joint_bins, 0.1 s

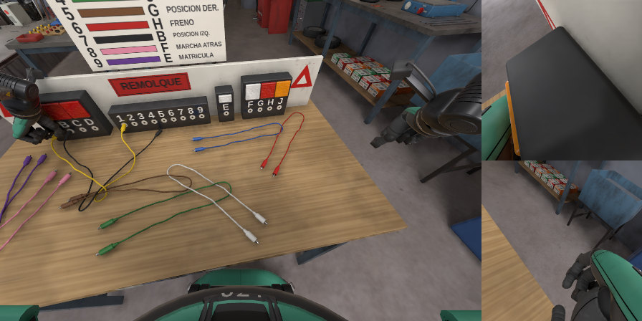R joints 91 92 -86 135 -129 79 -78, 437 -352 141, 20 17 -96, 64 -77 0, 13, tips 17 27 106, 17 67 107, 6 43 74, -10 40 66, -21 39 60. L joints 95 57 -109 44 -106 68 -82, 554 638 33, 16 -11 -98, 16 -98 14, 1, tips 16 -35 106, 19 -56 108, 7 -45 63, -10 -43 56, -22 -42 50. Torso joints 258. Base. Head 0 46. Camera 123 -1 454, 62 0 -79, 0 -100 0

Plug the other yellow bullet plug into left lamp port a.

128 128 128 128 128 128 128 33 128 128 128 128 128 128 128 128 128 128 128 128 128 128 128 128 128 128 128 128 128 128 2 128 128 128 128 128 128 128 128 128 128 128 128 128 128 128 128 128 128 128 128 128
